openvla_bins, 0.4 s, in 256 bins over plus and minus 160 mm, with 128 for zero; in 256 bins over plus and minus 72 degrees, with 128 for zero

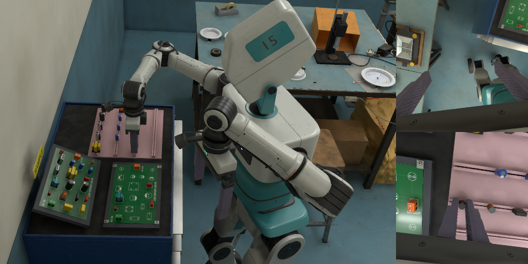R -234 57 1723, -7 76 65, -2 -65 76, 15. L 30 156 1177, -7 76 65, -40 -62 68, 128. Base. Camera 1202, 7 -76 -65

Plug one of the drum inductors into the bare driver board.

128 126 126 128 128 128 0 128 128 128 128 128 128 255 128 128 128
